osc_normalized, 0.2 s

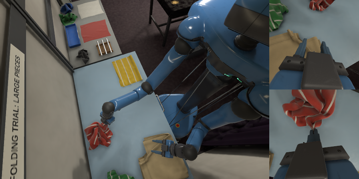R 707 -144 890, 32 5 -95, 31 -95 5, 3. L 500 160 928, 59 -49 -64, -64 -77 0, 51. Base. Camera 579 112 1826, -17 -37 -91, -86 50 -4

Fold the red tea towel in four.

[-0.068, 0.003, 0.096, -0.017, -0.085, 0.071, 0.95, 0.000, 0.000, 0.000, 0.000, 0.000, 0.000, -0.08, 0.000, 0.000, 0.000]
